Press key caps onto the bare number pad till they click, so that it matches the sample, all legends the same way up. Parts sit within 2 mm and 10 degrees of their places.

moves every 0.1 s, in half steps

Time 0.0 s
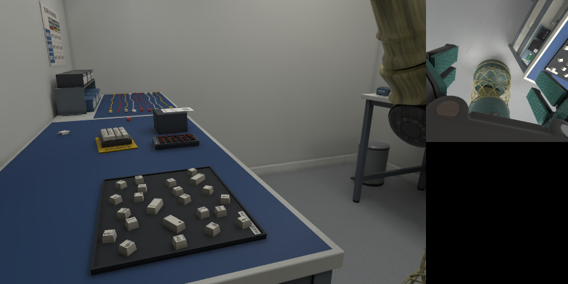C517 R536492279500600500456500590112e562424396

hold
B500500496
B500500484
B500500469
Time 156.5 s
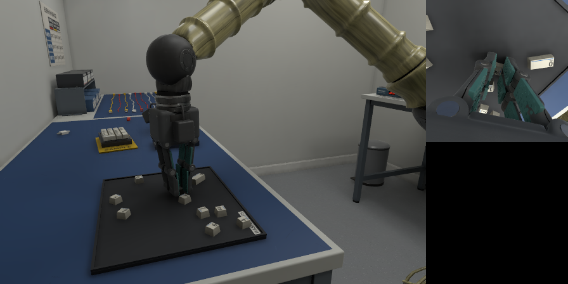C517 R482560381500600499584501554014e556450460

R501484503
R499470513500502500500
R496458526
R490454554500504500500e523490541
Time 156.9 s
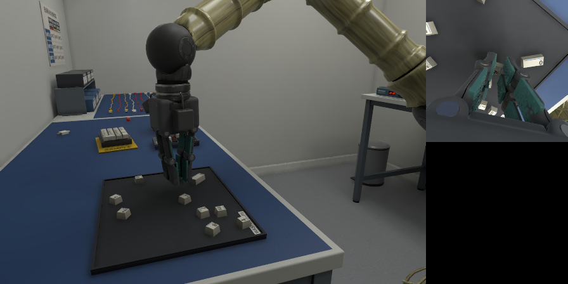C517 R481554384500600499585501553014e559448463

R485462582501508498500e524496559
R481478604501510498500e525502568
R479490614502510501500e524508570
R477496618502510501500e524510570
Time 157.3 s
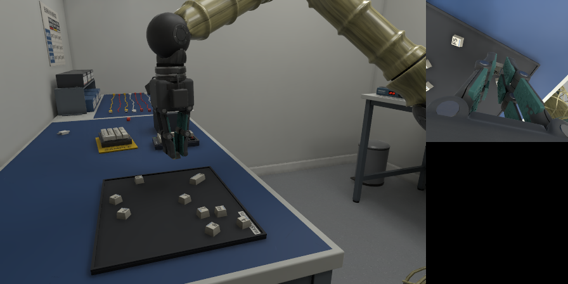C517 R478549405500600499588500547014e564448477

R478500620500510500500e524512565
R479500619500510500500e525514563
R479500619502510501500e524516559
R479500619502510501500e521518556
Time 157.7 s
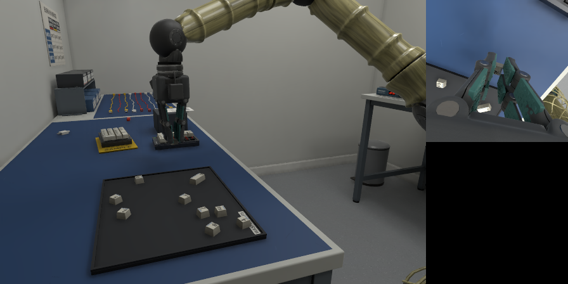C517 R474549428500600498591501541014e570452492

R477502618502508501500e520520553
R479504614503508499500e518522548
R482508605503510499500e515522543
R483512592502508501500
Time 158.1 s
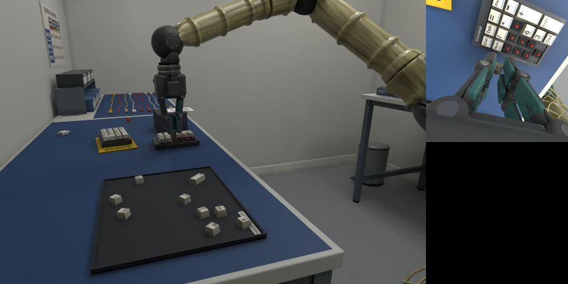C517 R469550457501600499594500534014e574457503

R485512576502506501500
R490512554502504501500
R492508536500504500500e502512516
R496504520e502510512
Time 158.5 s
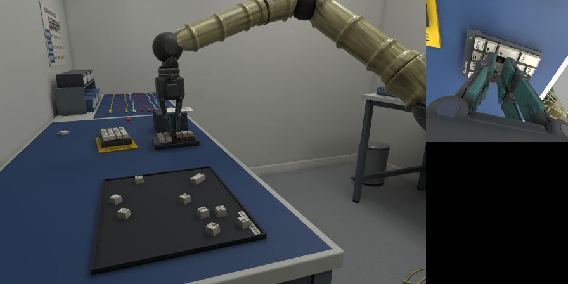C517 R467553471500600499595500530014e575460508

R499502508e500504504
R500502500502500501500e502500501
hold
hold
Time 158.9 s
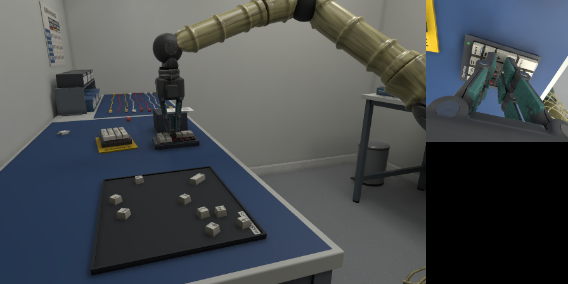C517 R466553472500600500595500530014e575460509

hold
R501504498
R503510497
R503512499
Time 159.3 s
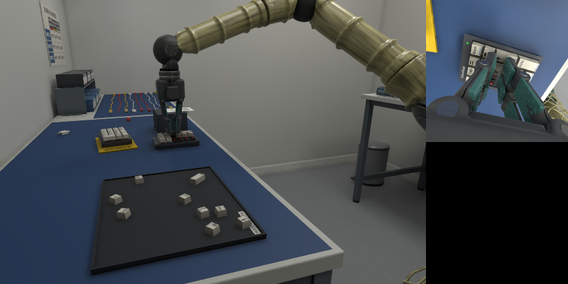C517 R467555472500600500595500530014e575461509

R500510500
R501506498
R501502498
hold
hold
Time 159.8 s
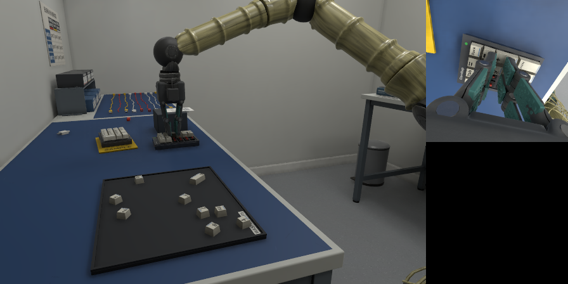C517 R467556472500600500595500530014e575461509

R501500498498500499510
hold
R500500500500500500500
hold
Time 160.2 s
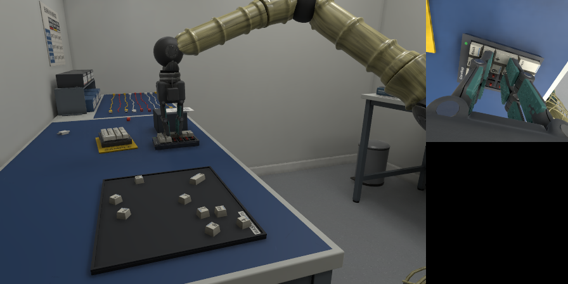C517 R467555472500600499595500530024e575461509

hold
hold
R497498497
R495492491
R491490484
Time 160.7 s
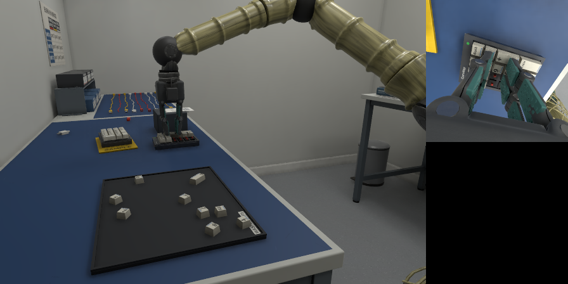C517 R466555471500600499595500530025e575461508

R486492475
R486498475
R489504485
R496510494
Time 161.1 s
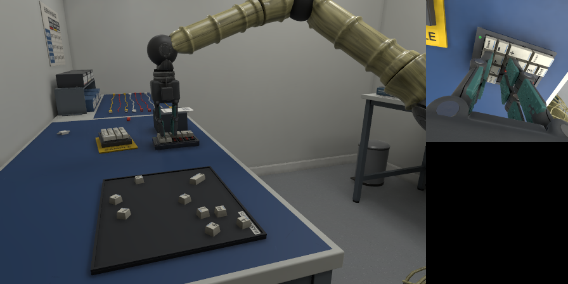C517 R463555467500600499595500530025e571460504

R499520497e494510504
R501520498e495510507
R501520498
hold
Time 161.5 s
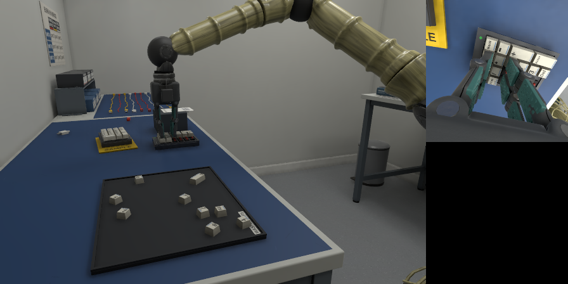C517 R463556467499600499595501530025e571461505

hold
R501514498
R501508496
R503492486500494500500
R508476469500486500500
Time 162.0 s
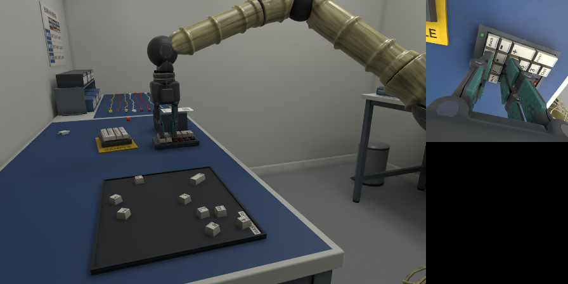C517 R463555465500600500594501533025e571460504

R517468440500474500500e502490490
R525474413500460500500e497490486
R530488391500450500500e488490476
R532496379500444500500e482492469
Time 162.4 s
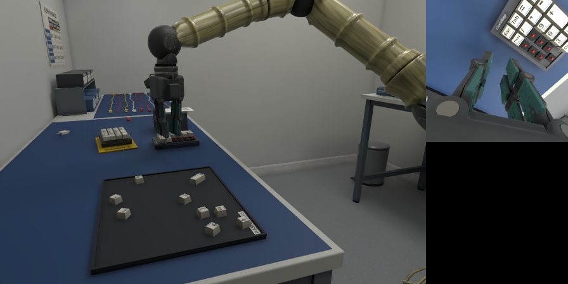C517 R468550448499600500582501557025e571458501

R534500376499442497500e477494465
R536500376499442497500e474496462
R536502376500442500500e473498459
R534502374498442499500e470500456
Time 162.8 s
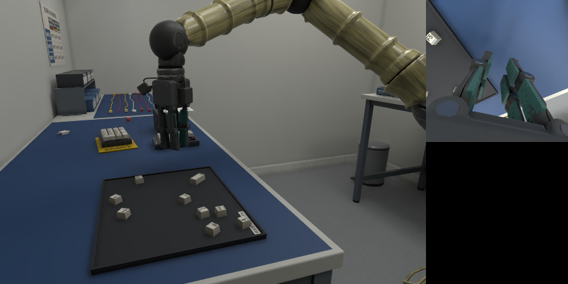C517 R475550421500600500549500587025e565456492

R534498374498442499500e468502451
R534500376498442499500e467504448
R534504376498442499500e464508443
R534506376500442500500e461510440
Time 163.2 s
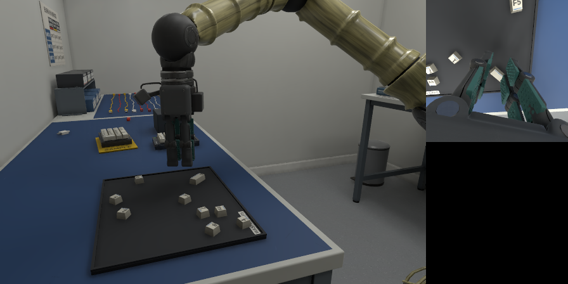C517 R484551389500600500501500600025e557457480

R534512380500444500500e462514438
R531518388498448499500e464516439
R527522403498456499500e466518444
R521522420498464499500e471518452
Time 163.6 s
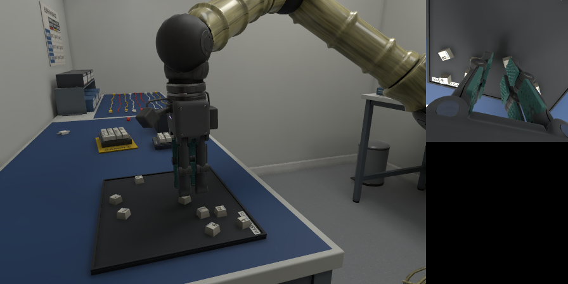C517 R490555366500600500464500593025e549460465

R516520442498472499500e478516463
R511516461498482499500e485512477
R506508479499490502500e492506488
R504504491
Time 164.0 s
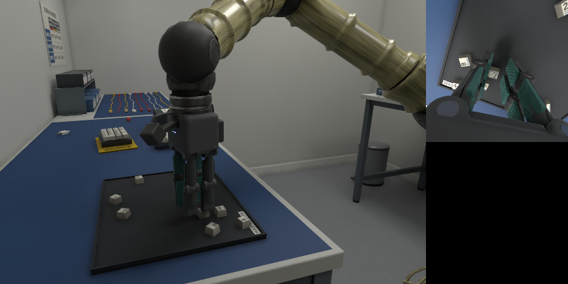C517 R492557358500600500453500588025e545462459

R501502496500498500500
hold
hold
hold
R500504500
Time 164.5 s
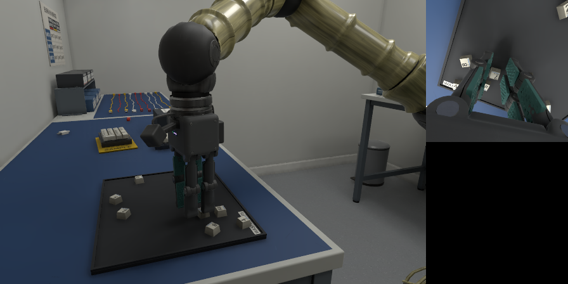C517 R492558358500600500452500588025e545463459

R499510502
R499514502
R500512500
hold
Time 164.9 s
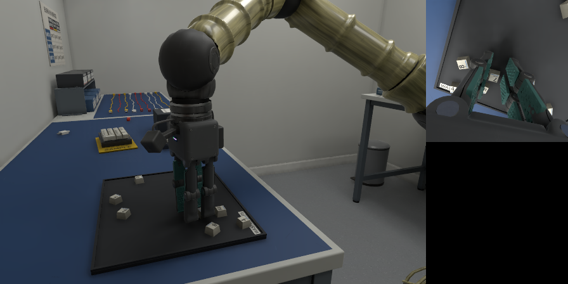C517 R492560358500600500452500588025e545463459

hold
hold
R500500500498500499475
hold
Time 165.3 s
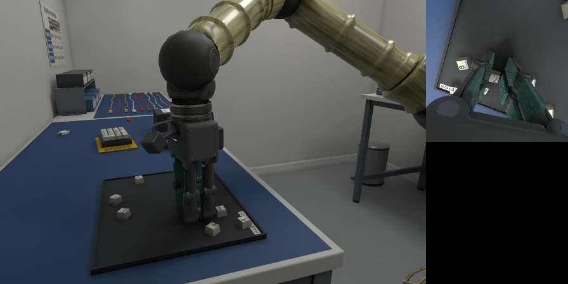C517 R492560358500600499452501588015e544464459

hold
hold
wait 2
R500496500
R500490500
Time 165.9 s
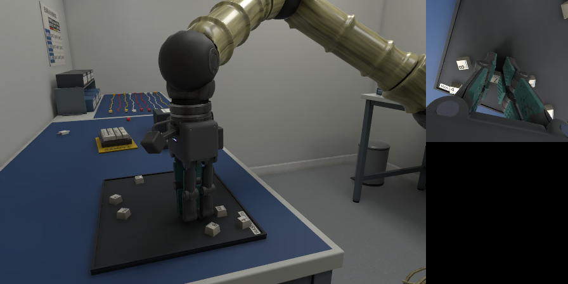C517 R492560358501600499452501588014e545464459

R500478506500496500500
R498462516500486500500
R493454540500468500500e510502545
R487456570500444500500e509518575
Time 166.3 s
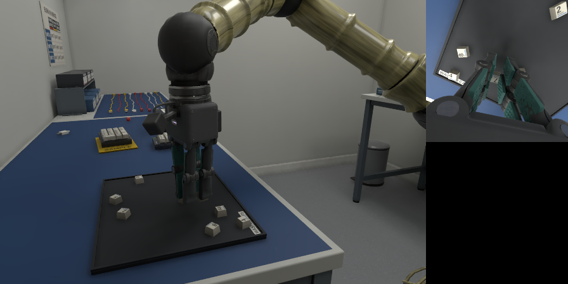C517 R491554361500600499445501584014e547463464

R482470594500426500500e511532592
R481486604500418500500e511542597
R480496606500414500500e514548596
R479500608500410500500e517548593
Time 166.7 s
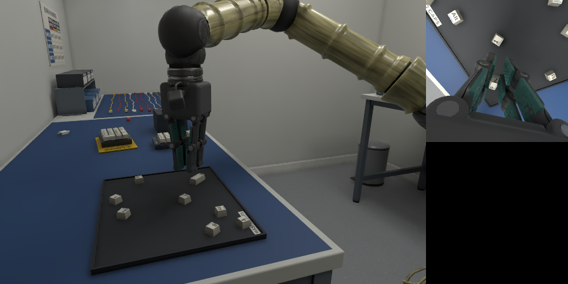C517 R487549385500600499406500533014e550471486

R478500610502410501500e519548587
R480500606502412501500e522546580
R481500604502414501500e525544572
R481500604500416500500e529542569
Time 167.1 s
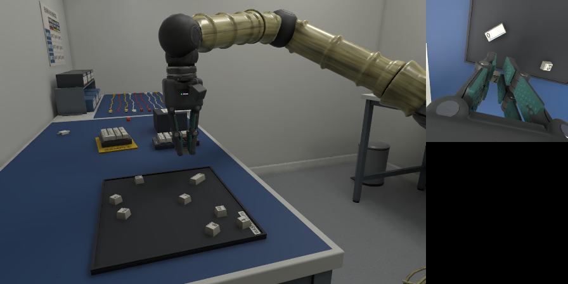C517 R483549409500600499406499466014e556482505

R479500603500416500500e528542565
R479502602502416501500e529540558
R481502598502416501500e529536552
R483500599500418500500e529534548
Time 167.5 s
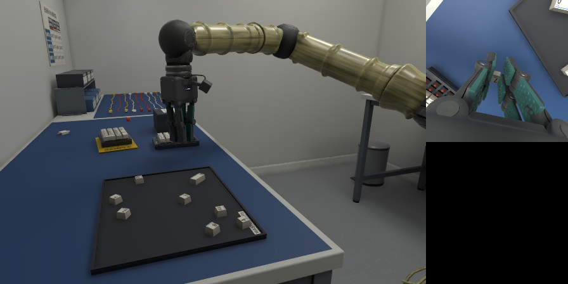C517 R478549432500600499445499417014e563491518

R483504599500418500500e528544550
R482508596502420501500e527550547
R483514588502428501500e524540537
R485512576500436500500e524528531
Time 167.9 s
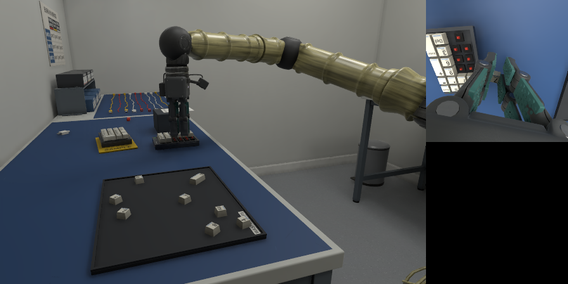C517 R475551454500600499501499400014e569500528

R489510556500450500500
R494508538502466501500
R496506522502480501500
R499502508
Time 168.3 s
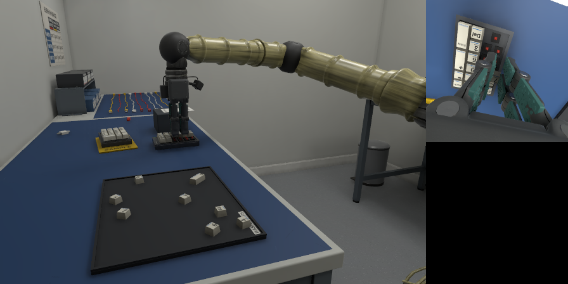C517 R473553463500600499528499404014e572503532

R499500502500498500500
hold
hold
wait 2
R501498496
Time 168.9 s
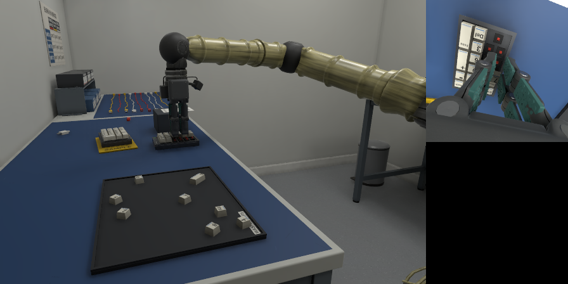C517 R473553464500600499530499404014e572503532

hold
hold
hold
R500506500
R500512500501500503500
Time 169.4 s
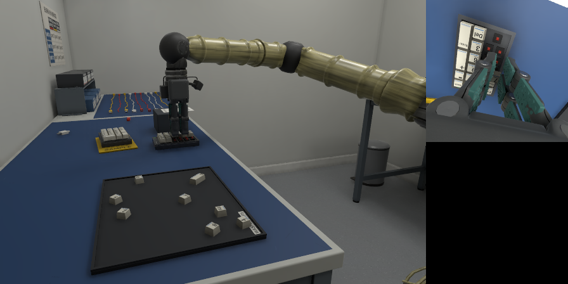C517 R473553464500600499529499404014e572503532

R500514500
R501514498
R501518498
R500522500
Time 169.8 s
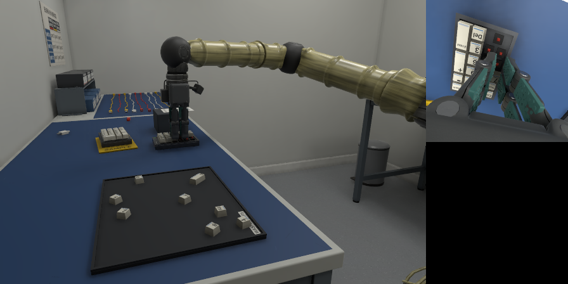C517 R473556464499600500529500404014e572504532

R501522498
R501518498
R501508498
R501500498e499508502
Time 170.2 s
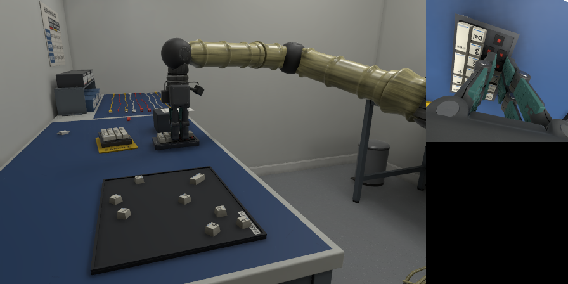C517 R473557464498600500529500404014e572504532

hold
hold
R500500496500498500510
R500500496498498499509
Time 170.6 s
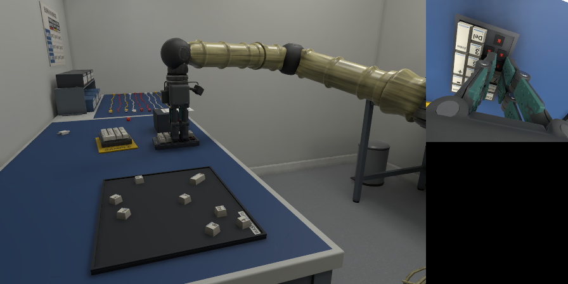C517 R473557464499600500530500405016e572505532

R501500498498500499500
R500498500
hold
hold
hold
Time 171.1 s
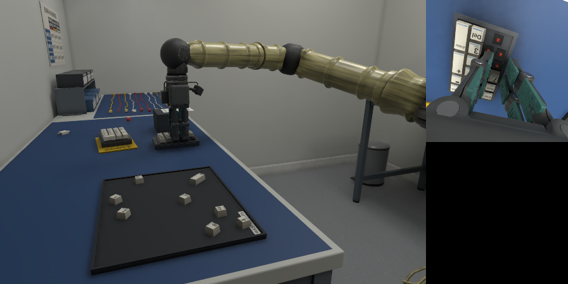C517 R473557464499600499530499404024e572505532

R500494500
R501488498
R503478486500504500500
R505470472500508500500
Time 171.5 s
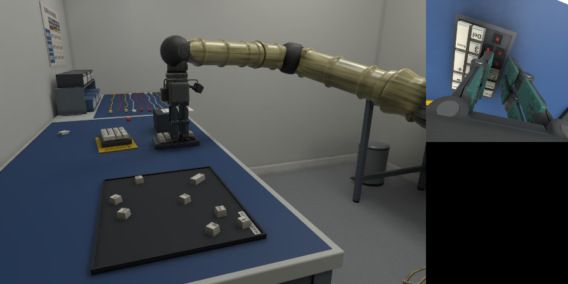C517 R473554463499600499528499404024e572504532

R507474443500516500500
R512484415500526500500e470480467
R516492394502532501500e464480460
R520496383501536498500e457478451
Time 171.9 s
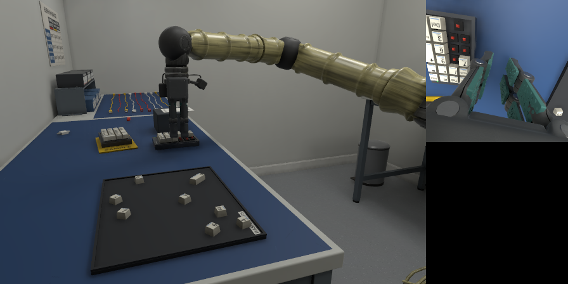C517 R475550446499600500511500401024e566499525

R520498379500538500500e455474444
R518500378500538500500e455474439
R520500379498538499500e455474435
R520500379498538499500e456474431
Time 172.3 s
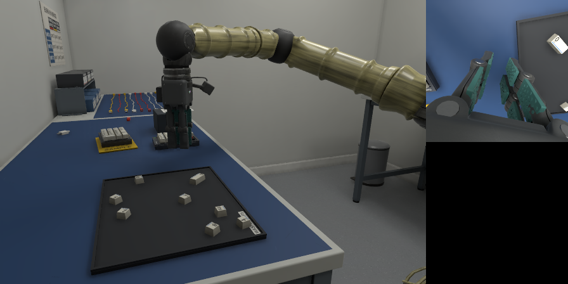C517 R479550419500600500482500402024e556493512

R520502379500538500500e456476427
R519506381500536500500e457476423
R517512384498536499500e461480424
R517516391497534501500e465484426
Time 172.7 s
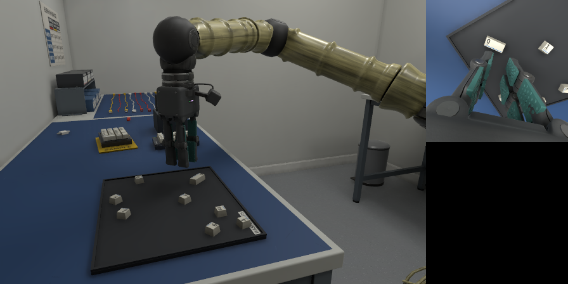C517 R483552392500600500455500411024e546488495

R515520407500530500500e471488433
R513522423500524500500e474494440
R507518445497518501500e482500459
R504514463497512501500e487502473
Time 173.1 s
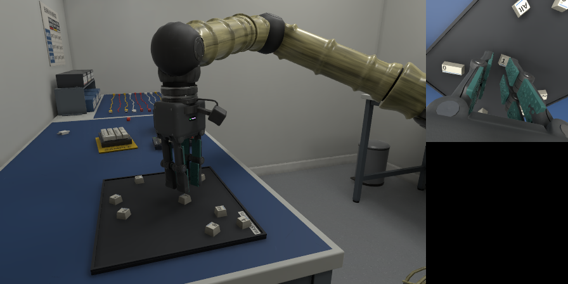C517 R485556375500600500438500421024e540486482

R504508480500506500500
R502504490500504500500
R501502496
hold
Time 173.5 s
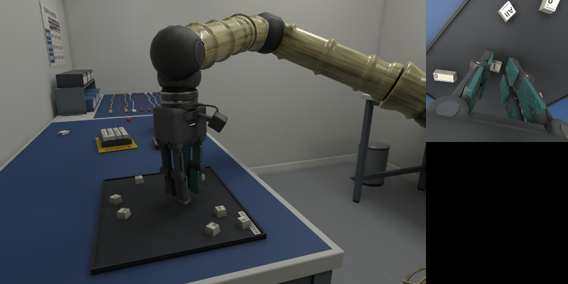C517 R486557372500600500436500424024e539486479

hold
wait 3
R501500503
hold
hold
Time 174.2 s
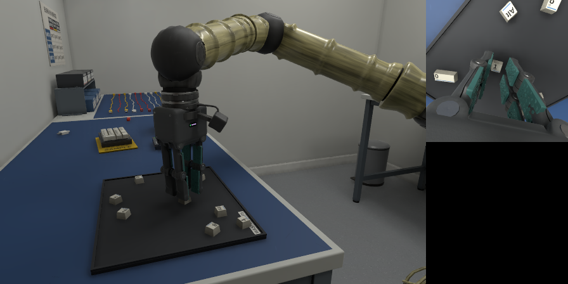C517 R486557372500600500436500423024e539486480

hold
R500506500
R500512500
R500512500
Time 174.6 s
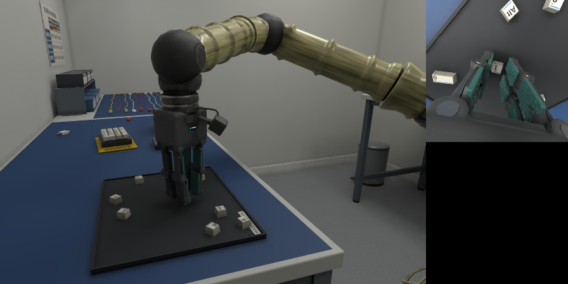C517 R486559372500600500436500423024e539486480

R500510500
hold
hold
hold
R501500498500498500476
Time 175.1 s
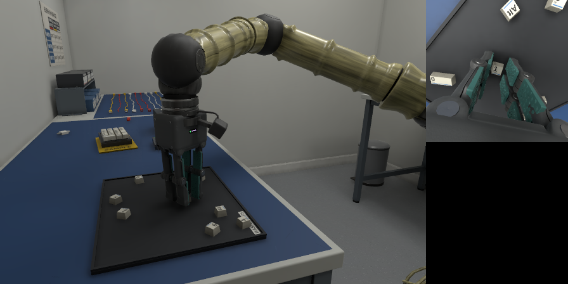C517 R486560373500600500436500423024e538487480

hold
hold
R500498500
hold
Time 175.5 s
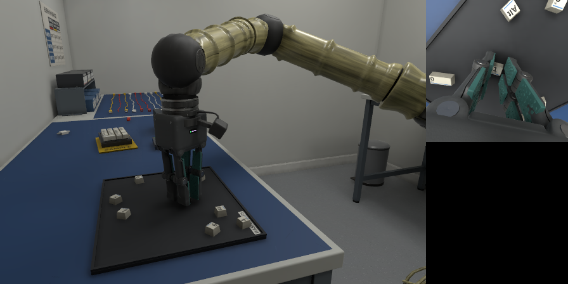C517 R486560372500600500436500423019e538487479

hold
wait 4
R500496500
R500490500
R500478506500506500500
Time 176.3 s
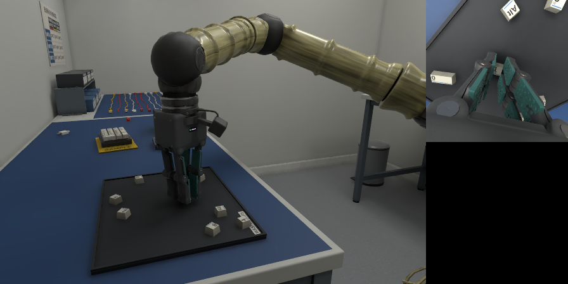C517 R486559373500600500436500423015e539486480

R500464517500512500500e512488513
R497456540500526500500e522484532
R494458571500546500500e535478553
R492468596500564500500e545478567
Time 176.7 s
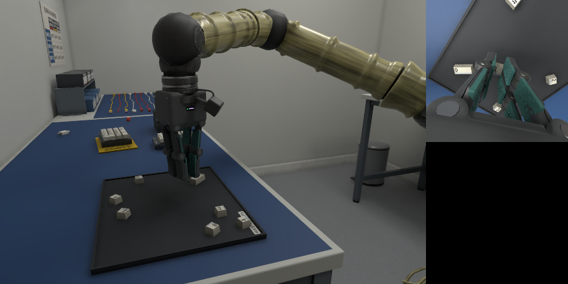C517 R485551382500600499421499438015e544482487

R490484612500574500500e550484575
R487496620501580498500e552490576
R489500622501582498500e553492572
R489500622503580499500e555494569
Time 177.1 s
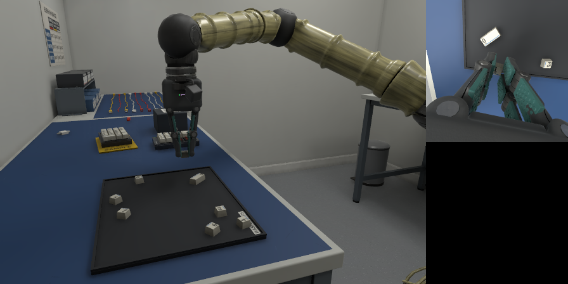C517 R483549408500600499400500494015e556480503

R489498620502580501500e554496564
R489498620502582501500e555500562
R489498620500582500500e553502557
R490502619501578498500e550504552
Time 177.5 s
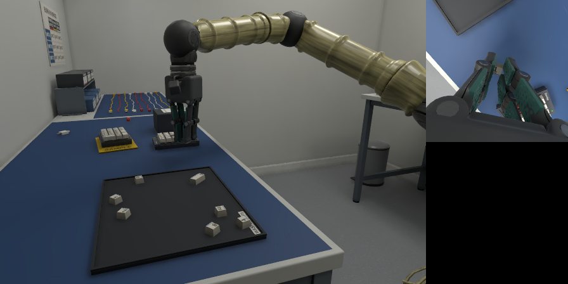C517 R481549435499600499416500553015e568480518

R490506614503576499500e546506546
R490510601503568499500e540508539
R494512586502558501500e533508532
R493512568502546501500e525506525
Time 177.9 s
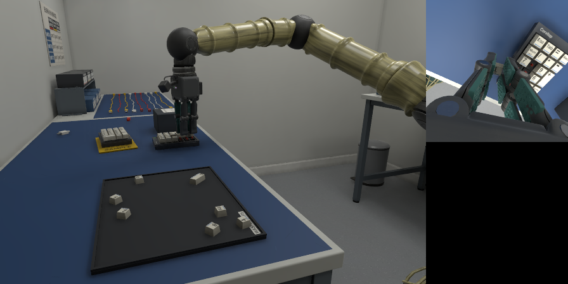C517 R479551458500600499454501589015e577482527

R494510547502532501500e516506515
R498508527502520501500
R499502513500510500500
R500498504
